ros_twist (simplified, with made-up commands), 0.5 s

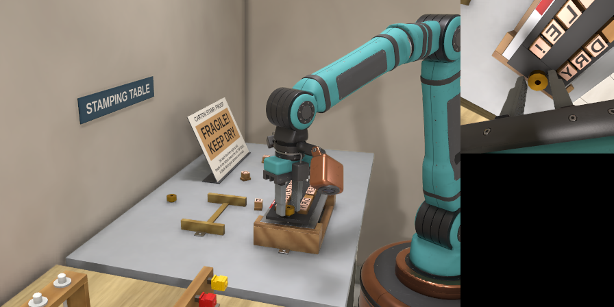R 600 418 92, 0 0 -100, -81 -59 0, 34. Camera 714 1428 527, 1 -96 -29, -100 -1 -1

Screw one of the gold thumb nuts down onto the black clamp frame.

twist: {linear: {x: 0.001, y: -0.001, z: 0.000}, angular: {x: 0.00, y: -0.01, z: 2.06}}
gripper: {position: 0.034}
